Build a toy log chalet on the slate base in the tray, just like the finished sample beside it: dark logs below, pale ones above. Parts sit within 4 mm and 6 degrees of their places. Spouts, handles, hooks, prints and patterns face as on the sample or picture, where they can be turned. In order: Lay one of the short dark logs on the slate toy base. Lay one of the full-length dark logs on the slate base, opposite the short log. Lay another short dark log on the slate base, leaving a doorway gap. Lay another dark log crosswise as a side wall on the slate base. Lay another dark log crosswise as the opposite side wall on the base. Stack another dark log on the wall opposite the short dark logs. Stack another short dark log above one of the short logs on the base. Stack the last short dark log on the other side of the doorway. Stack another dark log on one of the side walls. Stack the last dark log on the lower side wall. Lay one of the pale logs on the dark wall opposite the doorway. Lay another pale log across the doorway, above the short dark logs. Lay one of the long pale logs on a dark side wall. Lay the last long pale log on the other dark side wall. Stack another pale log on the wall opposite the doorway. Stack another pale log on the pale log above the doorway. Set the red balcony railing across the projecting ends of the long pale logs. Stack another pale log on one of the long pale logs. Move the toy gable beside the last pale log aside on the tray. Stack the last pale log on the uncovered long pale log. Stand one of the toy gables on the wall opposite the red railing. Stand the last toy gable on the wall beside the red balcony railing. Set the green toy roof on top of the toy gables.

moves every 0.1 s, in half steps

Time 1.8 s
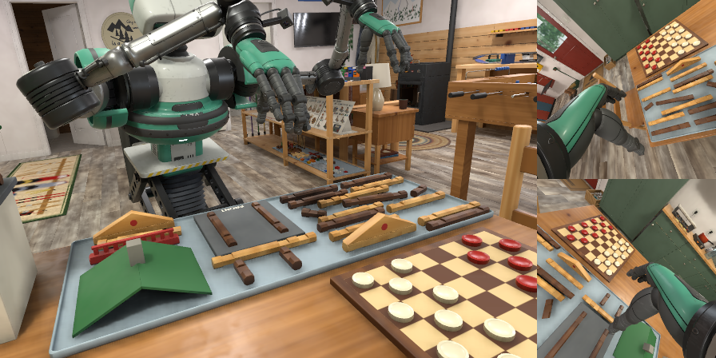C518 R504522397500600500556500417096t515488623i521606624m504606625r487607622l472604602e412507402 L568507478500600500444500583096t515512623i521394624m504394625r487393622l472396602e550515561

hold
Lm500502500
Li498500500m500519499r500511501l500502501
Li496500500m500544485r500542494l502524507
Li495500500m501554462r502563467l506554496
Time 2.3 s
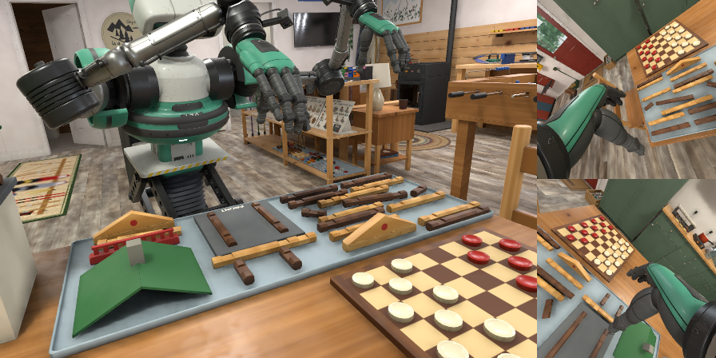C518 R504522397500600500556500417096t515488623i521606624m504606625r487607622l472604602e412507402 L568507478500600500444500583091t515512623i519394624m504418622r487412622l472404606e550515561

Lm502539457r503549448l507560468
Li498500500m502516471l505536455
Lm501503489l501509466
Lm500501494l500499485
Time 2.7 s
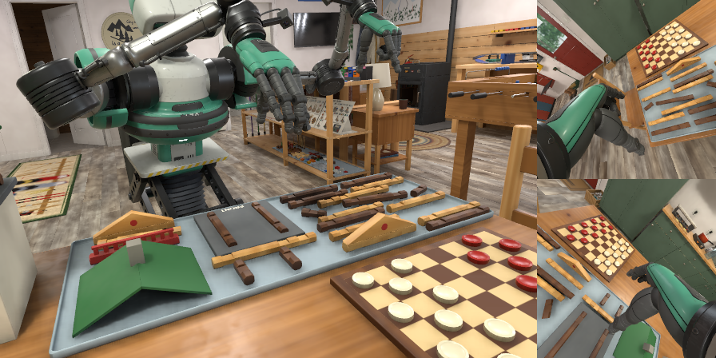C518 R504522397500600500556500417096t515488623i521606624m504606625r487607622l472604602e412507402 L568507478500600500444500583072t515512623i515395624m506456579r490461571l479462565e550515561

Lm500500495r500499495
Rm500498500 Ll500500497
Ri498500500m500481499r500489501l500498501
Ri496500500m500456485r500458494l502476507
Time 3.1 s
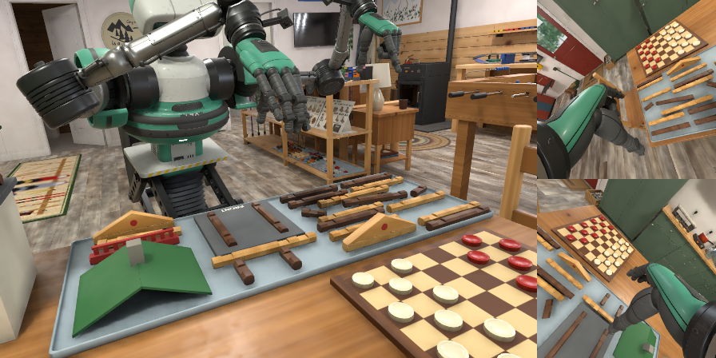C518 R504522397500600500556500417096t515488623i521606624m504604625r487606622l472604602e412507402 L568507478500600500444500583072t515512623i515394624m506456574r490460566l478461560e550515561

Ri495500500m502446462r502437467l506446496
Rm502461457r503452448l507440467
Ri498500500m502484471l505464455
Rl501491466
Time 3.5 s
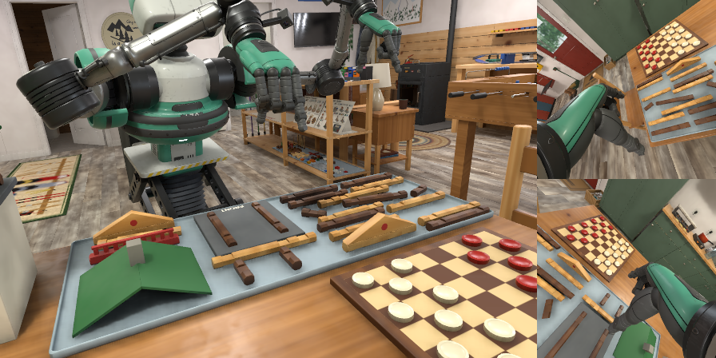C518 R504522397500600500556500417071t515488623i516604624m506544581r490540574l479537575e412507402 L568507478500600500444500583072t515512623i515394624m506456574r490460566l478461559e550515561

Rm500499494l500501485
Ri500499500m500500495r500500495
R500502500t500506502i500494502l500501498 L500502500t500494502i500505502
R500506500t500511501i500489501 L500506500t500489502i500511502
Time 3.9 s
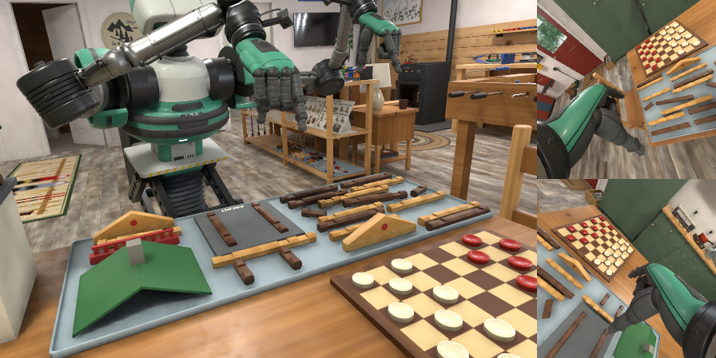C518 R504522397500600500556500417071t515488623i515604624m506543575r490540568l479539560e412507402 L568507478500600500444500583072t515512623i515395624m506456574r490460566l478461559e550515561

Rt500511501i500485501 Lt500489501i500511501
R499502502t500511500i500489500 Lt500489500i500512500
Rt500511500i500490500 Lt500491499i500510499
Rt500511500i500489500 Lt500490500i500511500
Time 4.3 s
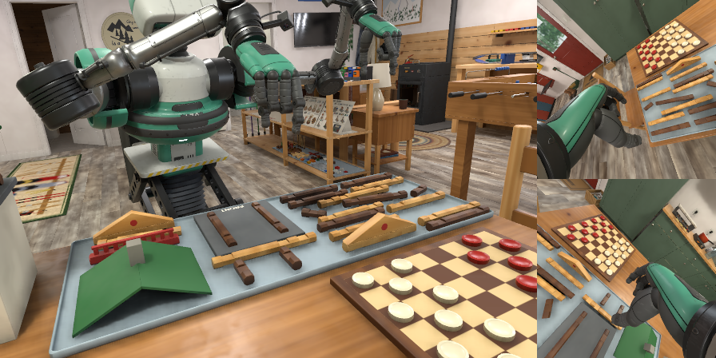C518 R504523397500600500556500417045t515504625i515587626m506543574r490540566l478539560e412507402 L568508478500600500444500583046t515496625i515412625m506456574r490460566l478461559e550515562

Rt500511500i500489500 Lt500489500i500512500
Rt500510500i500489500 Lt500489500i500512500
Rt500510500i500488500 Lt500490500i500512500
Rt500509500i500494500 L499500502t500491500i500510500
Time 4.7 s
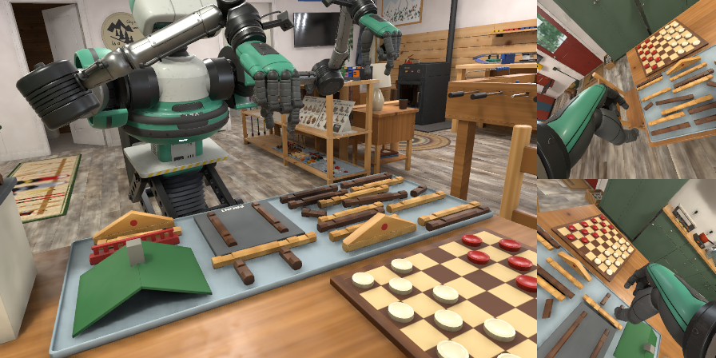C518 R504523397500600500556500417025t515518625i515572626m506543574r490540566l478539560e412507402 L568508478500600500444500583026t515483625i515427625m506456574r490460566l478461559e550515562

Rt500509500i500495500 Lt500491500i500505500
Rt500504499i500493498l501500499 Lt500498499i500504499 B498505497
Rt501515496i502480495m500500498r500501498l501500498 Lt501485496i502518495m500500498r500500498l501499499 B494512492
Rt500501500i500499500m500500501r500501500l501500500 Lt500497500i500501500m500500501r499500500l501500500 B489521487
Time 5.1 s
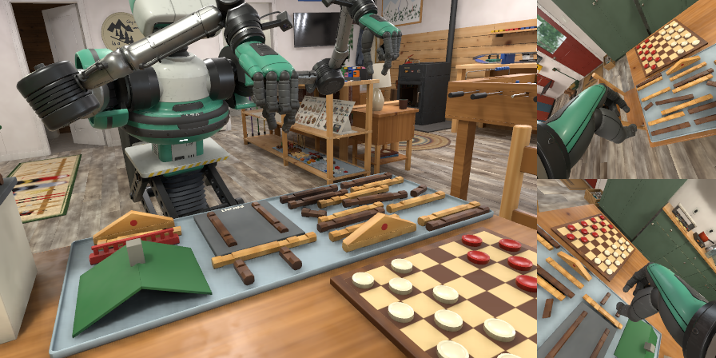C518 R503524397500600500555500417008t516528623i516560624m506543573r490540565l479539559e412507404 L568508478500600500445500583011t516473623i516438624m506456573r490460565l479461559e552515563

R503496507t501509498i501494498m500500499r500500499l500500499 L503500507t501491498i501506498m500500499r500500499l500500499 B485529483
Rt499496501i498510502m500500501r500500501l500500501 Lt499504501i498491502m500500501r500500501l500500501 B482536479
Rt499496501 Lt499503501 B480541476
Li499494502 B479544474
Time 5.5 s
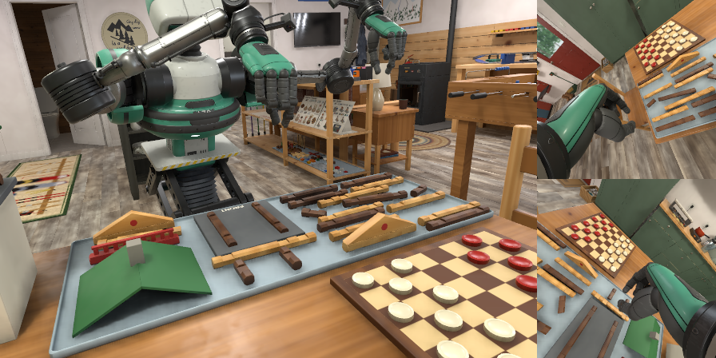C518 R504523408500600500550500414009t515529624i515564625m506543574r490540566l479539559e413507419 L574508484500600500450500586010t515471624i515436625m506456574r490460566l479461559e562515569

Lt500502501 B479544473
Ri500501500 B479542474
B480539476
B483535479
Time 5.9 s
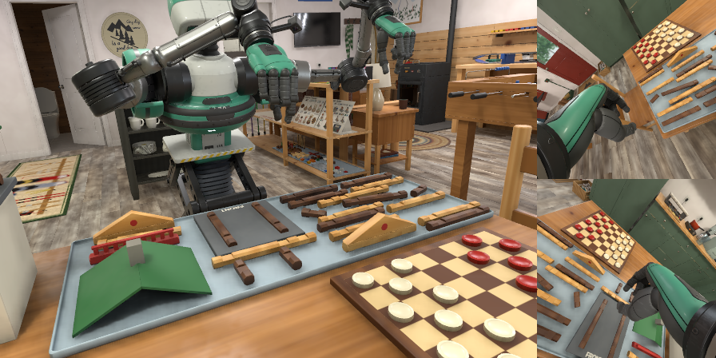C518 R506523420500600500544500410013t515527624i515566625m506543574r490541566l479539560e415507438 L581508491500600500456500590013t515473624i515434625m506456574r490460566l479461560e576515576

B486529482
B490521487
B494512493
hold
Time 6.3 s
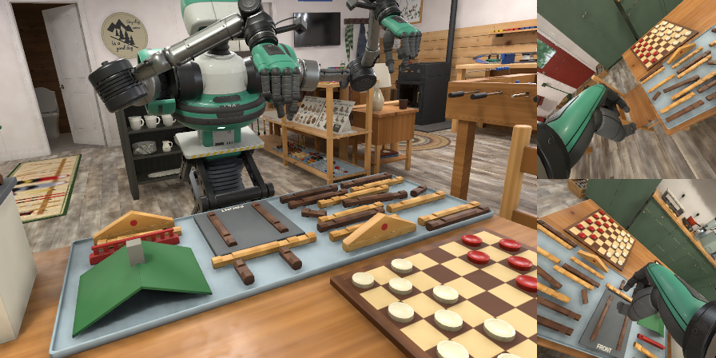C518 R507523426500600500540500408013t515527624i515566625m506543574r490541566l479539560e417507448 L586508494499600500460500592013t515473625i515434625m506456574r490460566l479461560e583515579

hold
hold
hold
hold
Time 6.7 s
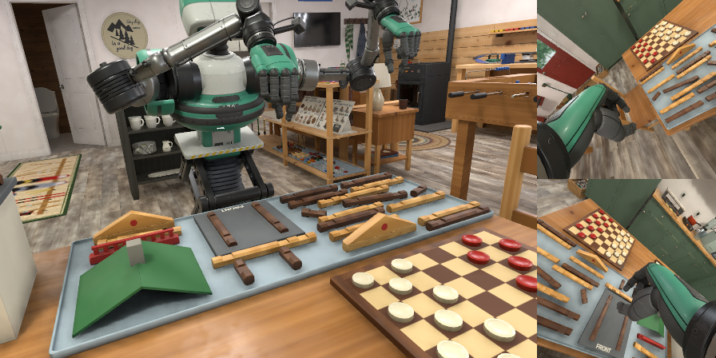C518 R507523426500600500540500408013t515527624i515566625m506543574r490541566l479539560e417507448 L585508493500600500460500592013t515473625i515434625m506456574r490460566l479461560e583515579

hold
hold
hold
E496495
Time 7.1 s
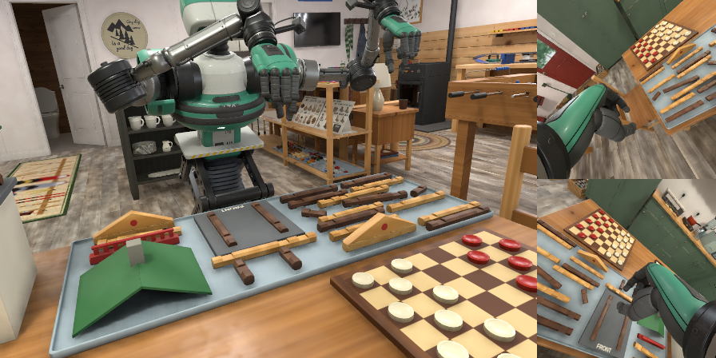C518 R507523426500600500540500408013t515527624i515566625m506543574r490541566l479539560e417507448 L585508494500600500460500592013t515473625i515434625m506456574r490460566l479461560e583515579

E483477
E466455
E457444
E464453
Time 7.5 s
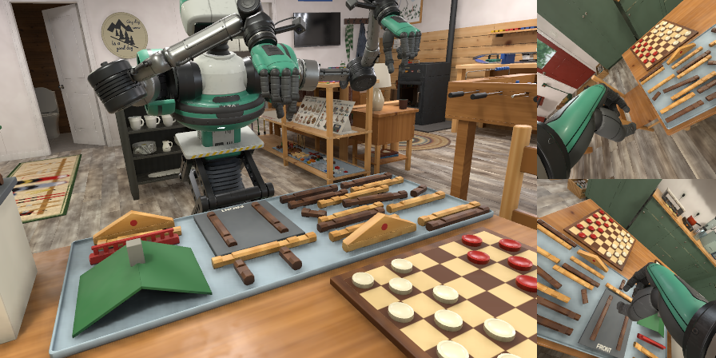C518 R507523426500600500540500408013t515527624i515566625m506543574r490541566l479539560e417507448 L585508494500600500460500592013t515473625i515434625m506456574r490460566l479461560e583515579

hold
hold
hold
hold
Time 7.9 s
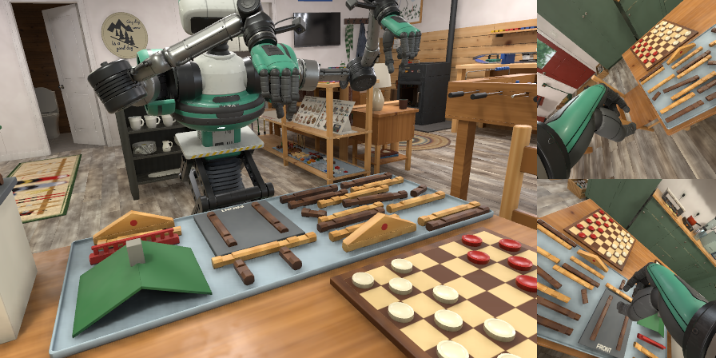C518 R507523426500600500540500408013t515527624i515566625m506543574r490541566l479539560e417507448 L585508494500600500460500592013t515473625i515434625m506456574r490460566l479461560e583515579

hold
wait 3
R503502503503502497500
R511504507506502491500
R518508513511504488500e500502500
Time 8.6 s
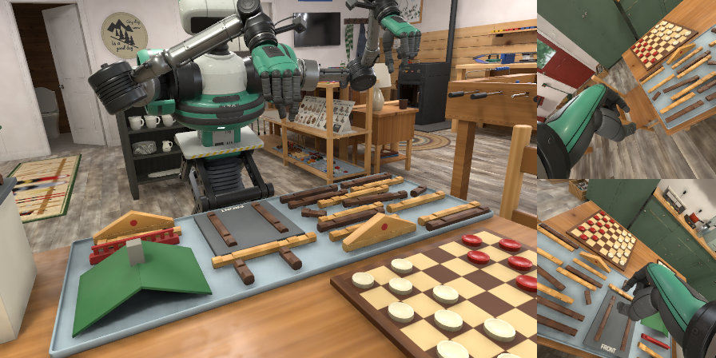C518 R508524427503600502539501408013t515527624i515566625m506543574r490541566l479539560e417508448 L585508494500600500460500592013t515473625i515434625m506456574r490460566l479461560e583515579

R523510516514508483500e498498500
R528512521520510478500e498502500
R533514525527512476500e498506500
R538514530532514471500e498508500
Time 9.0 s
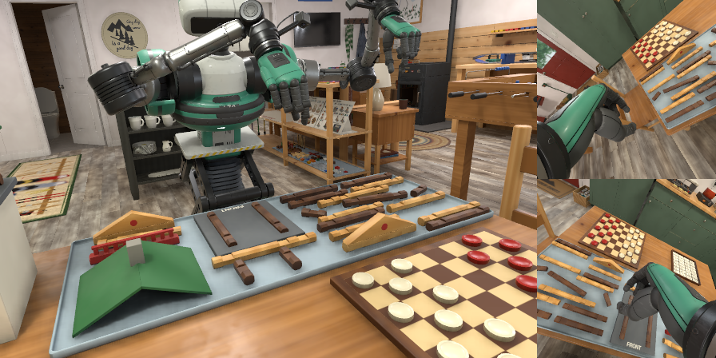C518 R516527432521596518532511406013t515527624i515566625m506543574r490541566l479539560e417508448 L585508494500600500460500592013t515473625i515434625m506456574r490460566l479461560e583515579

R543512535537518468500e498510500
R546510538543522465500e498510500
R548506540552526465500e498510500
R547500542558530465500e500510500
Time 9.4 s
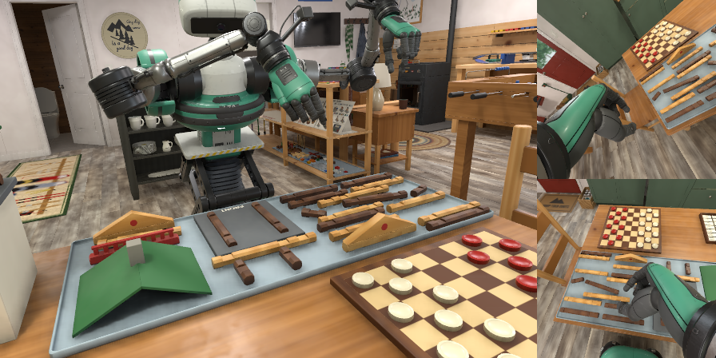C518 R527528442549576542522536409013t515527624i515566625m506543574r490541566l479539560e417510448 L585508494500600500460500592013t515473625i515434625m506456574r490460566l479461560e583515579

R547494542566534465500e496512501
R548490540575538465500e496512501
R545486534582542469500e496514501
R543480527590544470500e496516499
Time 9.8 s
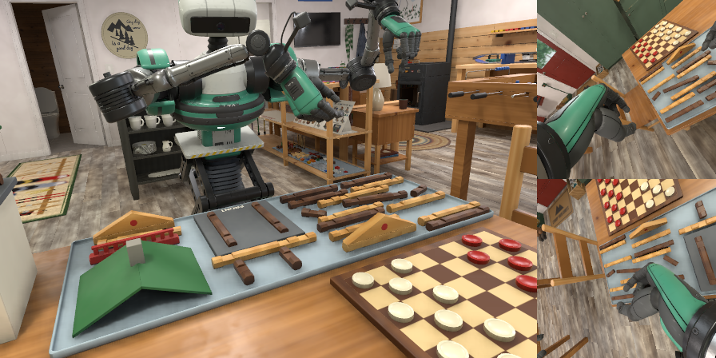C518 R539524450578531554512577437013t515527624i515566625m506543574r490541566l479539560e417513448 L585508494500600500460500592013t515473625i515434625m506456574r490460566l479461560e583515580

R540476520595546474500e496516501
R534476510602546478500e496516501
R531472499610548480500e494514501
R526478486615548483500e494518501
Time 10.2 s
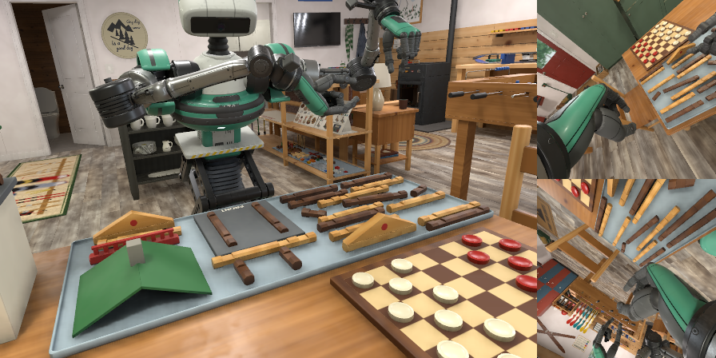C518 R547517451595482526517598505013t515527624i515566625m506543574r490541566l479539560e416516448 L585508494500600500460500592013t515473625i515434625m506456574r490460566l479461560e583515579

R523482475621546486500e496518501
R517488465624544489500e495518503
R510498457626542490500e495520503
R511484445624542483500e500516502
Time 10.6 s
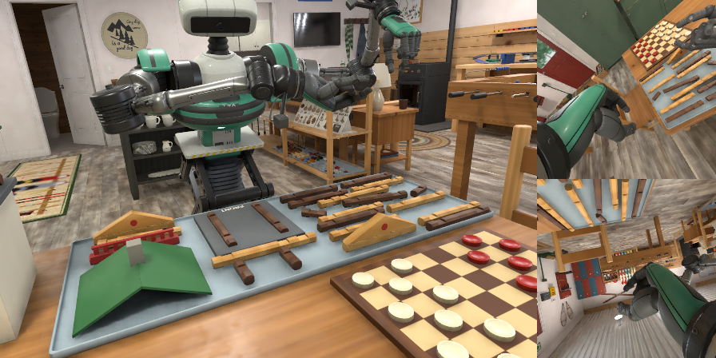C518 R551514440592474471539556573013t515527624i515566625m506543574r490541566l479539560e415519448 L585508494500600500460500592013t515473625i515434625m506456574r490460566l479461560e583515580

R515458421616544471500e510508500
R513444398610550461500
R502456383605554460500
R488480380602556463500e522500503
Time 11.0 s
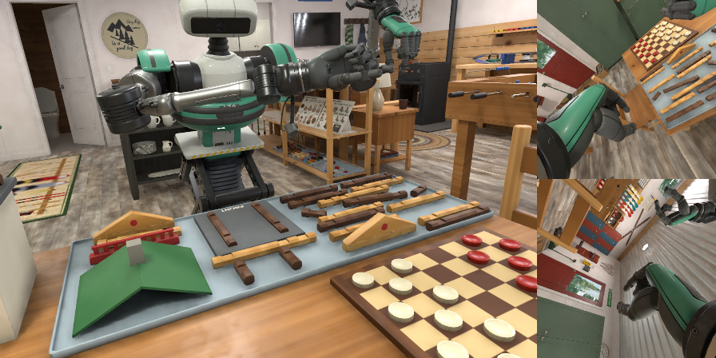C518 R551506416567496426572477566013t515527624i515566625m506543574r490541566l479539560e418519449 L585508494500600500460500592013t515473625i515434625m506456574r490460566l479461560e583515579

R477506383599556466500
R468532393595556472500
R463552409593556475500e520498503
R456566426587554480500e518494502
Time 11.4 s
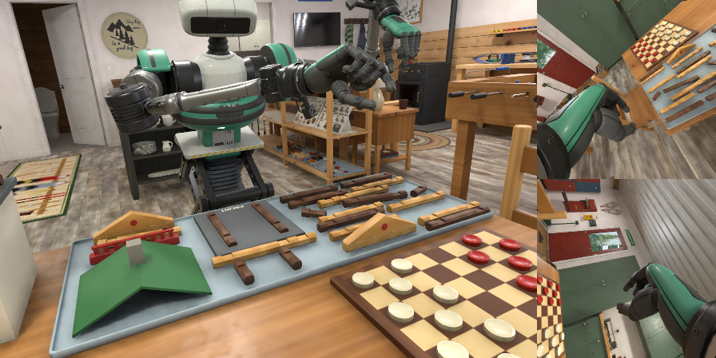C518 R543516393537544418576435500013t515527624i515566625m506543574r490541566l479539560e423519449 L585508494500600500460500592013t515473625i515434625m506456574r490460566l479461560e583515579

R453574447580554485500e518496502
R447576462575552489500e516500504
R437574470569548494500
R430568477564544501500
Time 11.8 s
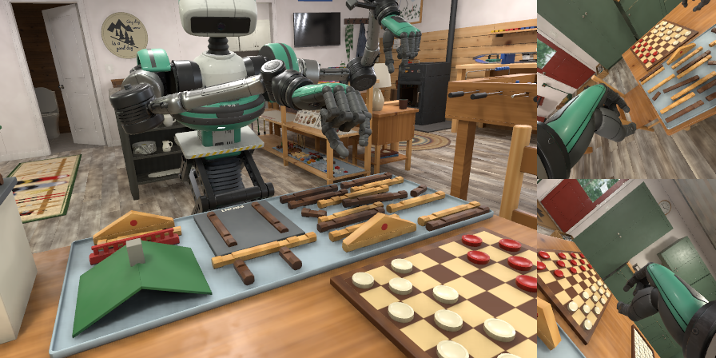C518 R529534386516581444560447440013t515527624i515566625m506543574r490541566l479539560e425520450 L585508494500600500460500592013t515473625i515434625m506456574r490460566l479461560e583515580

R430566491559538504500
R437560503554530505500e498518501
R447552514550522506500e500518502
R456544520544516507500e500512502
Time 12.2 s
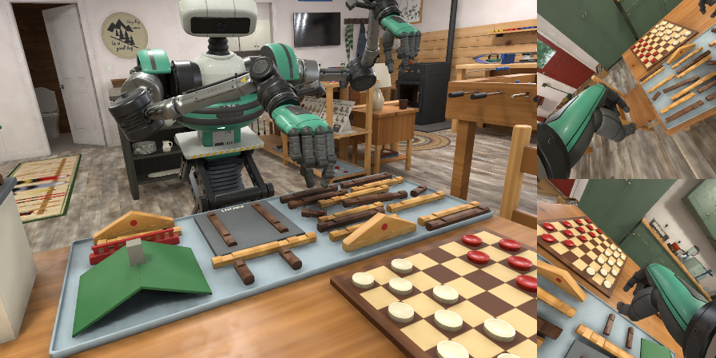C518 R516548389504597478546478414013t515527624i515566625m506543574r490541566l479539560e424523450 L585508494500600500460500592013t515473625i515434625m506456574r490460566l479461560e583515579

R464532522535514507500e500508502
R472528522530510505500
R481520518524506504500
R487510511516504504500
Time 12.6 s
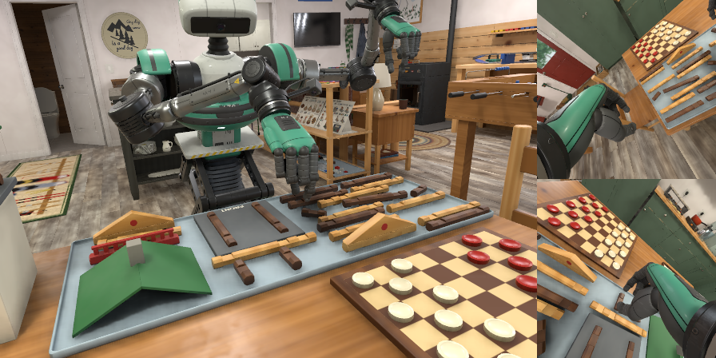C518 R511553394501600497541497409013t515527624i515566625m506543574r490541566l479539560e424525451 L585508494500600500460500592013t515473625i515434625m506456574r490460566l479461560e583515580

R494504507508502502500
hold
hold
R502504507500494500500t500498500i500503500 L494510492
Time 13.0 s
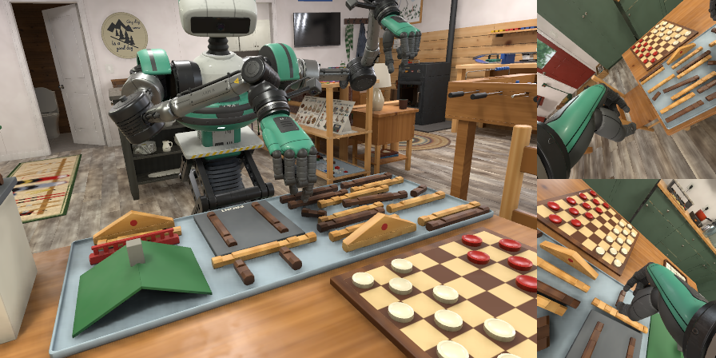C518 R510554395500600500540500409013t515527624i515566625m506543574r490541566l479539560e424525451 L585508493500600500460500592013t515473625i515434625m506456574r490460566l479461560e583515579

R505510520500488500500t500492500i500508500 L488524481500502500500
R509522537500478500500t500487500i500513500 L478548462500504500500
R514530553500466500500t501484500i500516500 L470570445500506500500
R519538566500456500500 L463588431500508500500
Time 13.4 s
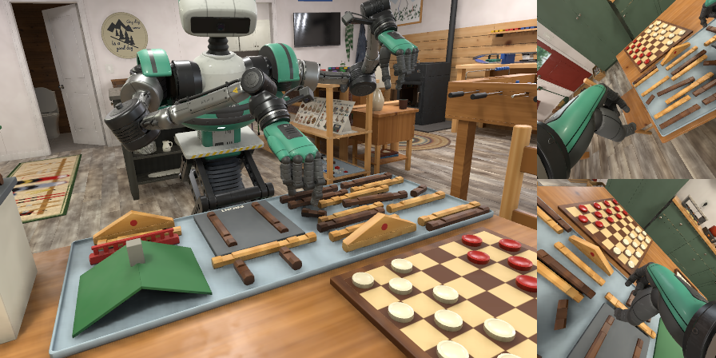C518 R513559404500600500558500418036t515512624i515582625m506543574r490541566l479539560e421529451 L580520484500600500463499593013t515473625i515434625m506456574r490460566l479461560e583519576

R520544577500452498500t500494500 L459596424498508500500
R520546579500452498500 L457600422498510500500
R521542575500454498500 L455600421500510500500
R518536562500460500500 L456600419500508500500
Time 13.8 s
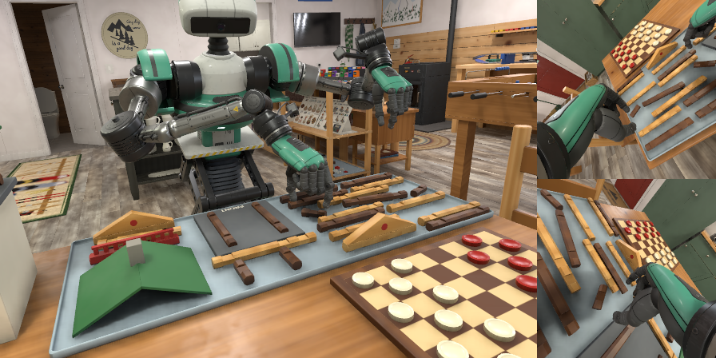C518 R518569420501600500582499443041t515508624i515585625m506543574r490541566l479539560e416536453 L571542467499600501470499595013t515473625i515434625m506456574r490460566l479461560e581531565

R513528548500468500500 L458600420498508500500
R508518533500478498500 L459600424499508498500
R505510522500488498500 L460594428499508498500
R502504511500494500500e499496498 L466580438498508500500
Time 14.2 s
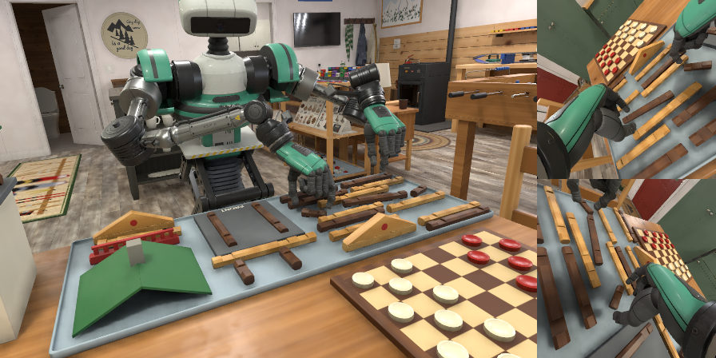C518 R519573426501600499590499456041t515508624i515585625m506543574r490541566l479539560e415539454 L562563451500600501476499597013t515473625i515434625m506456574r490460566l479461560e576542553

L473564450498506500500
L483544467
R500500500 L491526479498502500500
L496510491
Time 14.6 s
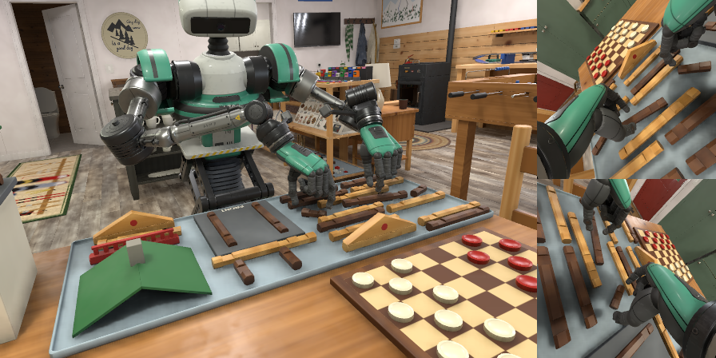C518 R519573426501600499590499456041t515508624i515585625m506543574r490541566l479539560e415538453 L559571444500600500478500598013t515473625i515434625m506456574r490460566l479461560e572547548

L499502498
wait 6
L501498502
hold
hold
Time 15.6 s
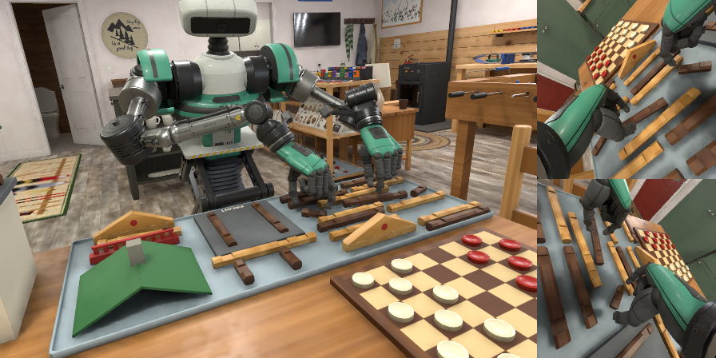C518 R519573426501600499590499456041t515508624i515585625m506543574r490541566l479539560e415538453 L559571444500600500478500598013t515473625i515434625m506456574r490460566l479461560e572547548

hold
R502500500
R504500499502500499500
R504502499
R502508499
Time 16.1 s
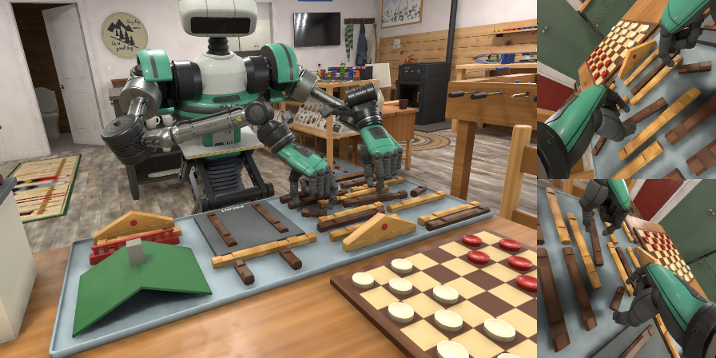C518 R520573426501600501590499456041t515508624i515585625m506543574r490541566l479539560e415538454 L559571444500600500478500598013t515473625i515434625m506456574r490460566l479461560e572547548

R502510500
R500510500
R500510500
R500512500
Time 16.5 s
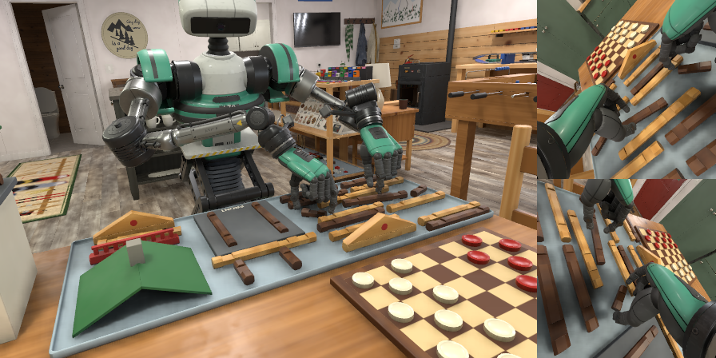C518 R520576426501600501590499456041t515508624i515585625m506543574r490541566l479539560e416539454 L559571444500600500478500598013t515473625i515434625m506456574r490460566l479461560e572547548

R500510500
R498510500
hold
R496510499
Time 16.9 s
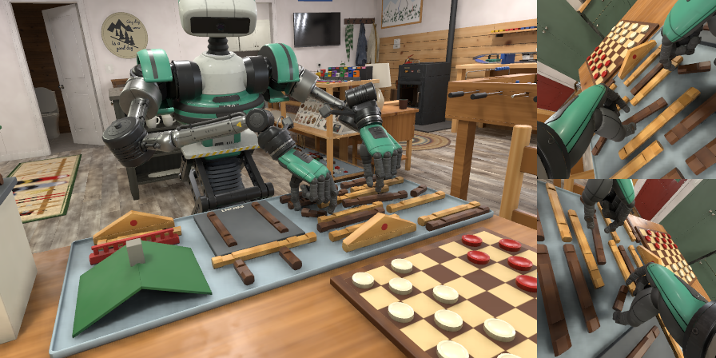C518 R520576426502600500590498456040t515508624i516584625m506543574r490541566l479539560e415539454 L559571444500600500478500598013t515473625i515434625m506456574r490460566l479461560e572547548

R494510501i499502501
R491508502 L500500498
R492508500i499502500
hold
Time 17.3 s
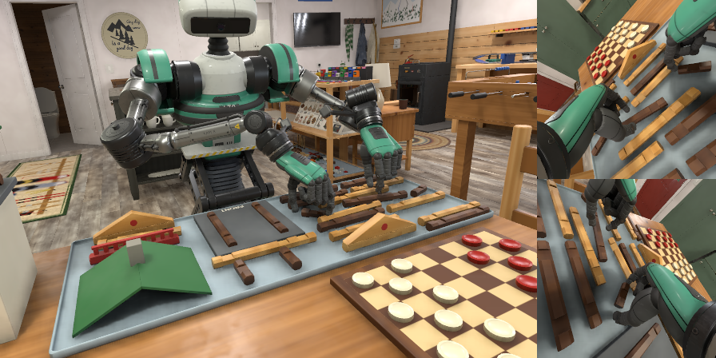C518 R519577427502600500590498456041t515508624i515586626m506543574r490541566l479539560e414540454 L559571444500600500478500598013t515473625i515434625m506456574r490460566l479461560e572547548

R500502498
Ri500499500
R500502502
R500504502
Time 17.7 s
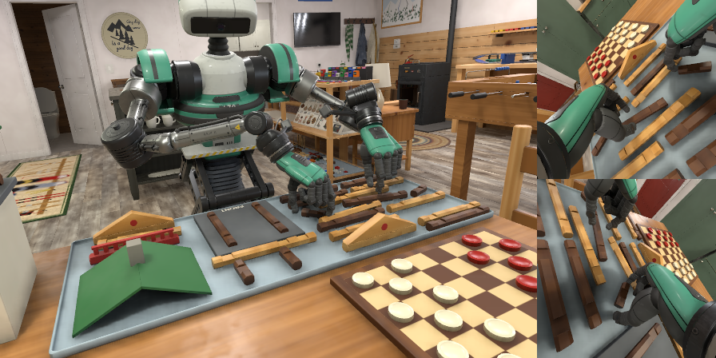C518 R519578427501600500590499456041t515508624i515585625m506543574r490541566l479539560e414540454 L559571444500600500478500598013t515473625i515434625m506456574r490460566l479461560e572547548

R500506500
R500506500
R500504502
R500504502
hold
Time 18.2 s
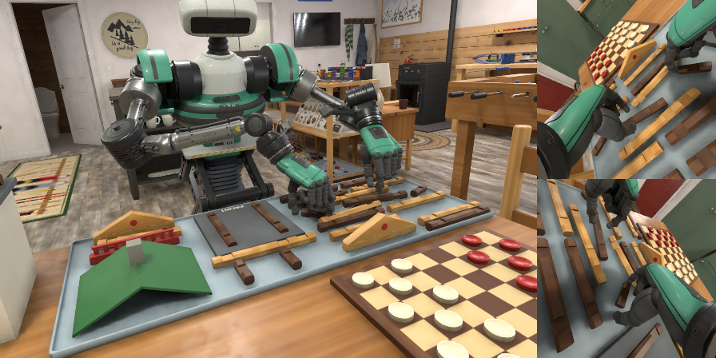C518 R519579427501600500590499456041t514508624i515585625m506543574r490541566l479539560e414541455 L559571444500600500478500598013t515473625i515434625m506456574r490460566l479461560e572547548

hold
R500494500t501500500
R500486500
R500474500
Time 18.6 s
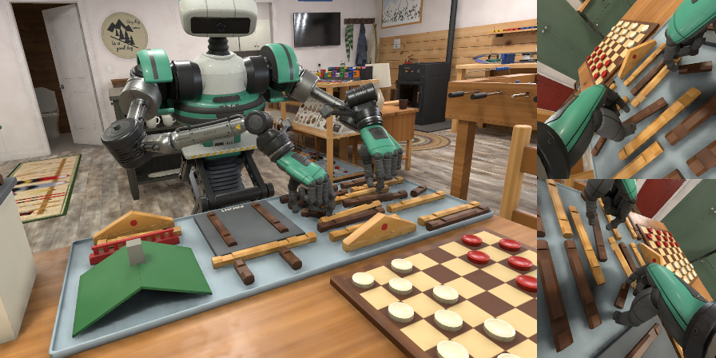C518 R519578427501600501590499456041t515508624i515585625m506543574r490541566l479539560e414540454 L559571444500600500478500598013t515473625i515434625m506456574r490460566l479461560e572547548

R500472502
R500482502
R500494500
hold
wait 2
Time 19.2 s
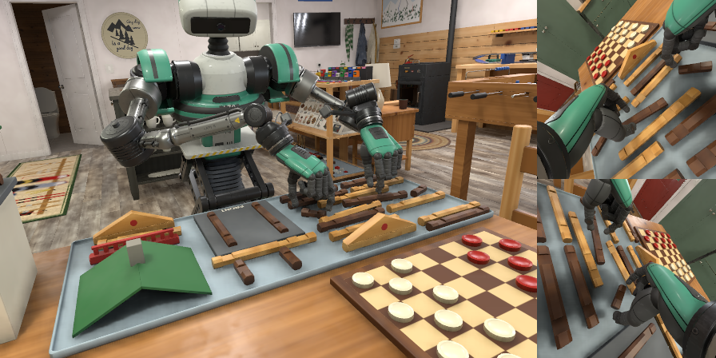C518 R519574427501600500590499456041t515508624i515585625m506543574r490541566l479539560e415539454 L559571444500600500478500598013t515473625i515434625m506456574r490460566l479461560e572547548

R502500499
R507502496
R507504496498500500500
R505506497
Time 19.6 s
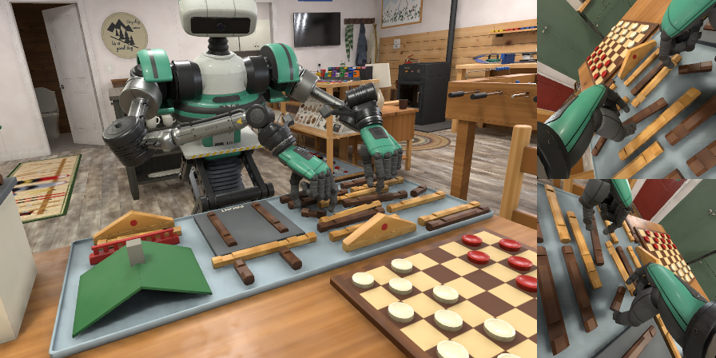C518 R520574426501600500590499456041t515508624i515585625m506543574r490541566l479539560e416539454 L559571444500600500478500598013t515473625i515434625m506456574r490460566l479461560e572547548

R502512499
R500514500
R498516500
R498516500
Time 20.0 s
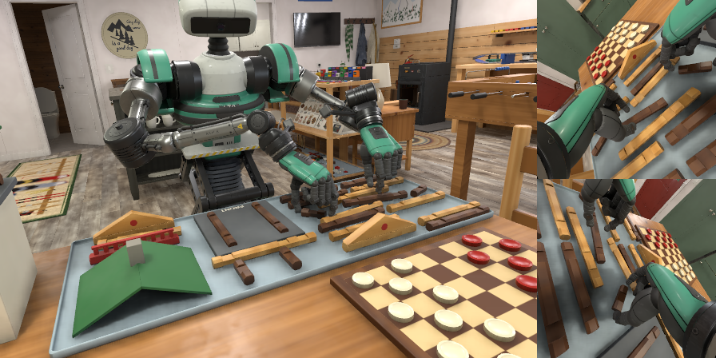C518 R520578426501600500590499456041t515508624i515585625m506543574r490541566l479539560e416540455 L559571444500600500478500598013t515473625i515434625m506456574r490460566l479461560e572547548

R500512500
R500506500
R500504502
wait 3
Rt500505500i500495500
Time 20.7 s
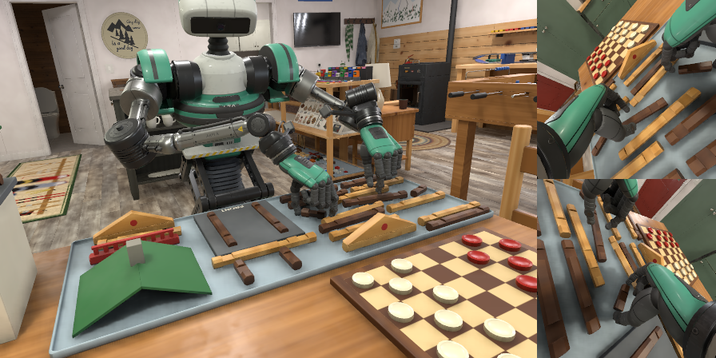C518 R521579426501600500590499456041t515508624i515585625m506543574r490541566l479539560e416541455 L559571444500600500478500598013t515473625i515434625m506456574r490460566l479461560e572547548

hold
Ri500495500
Rt500505500i500495500
Ri500495500
Ri500495500
Rt500501500i500499500
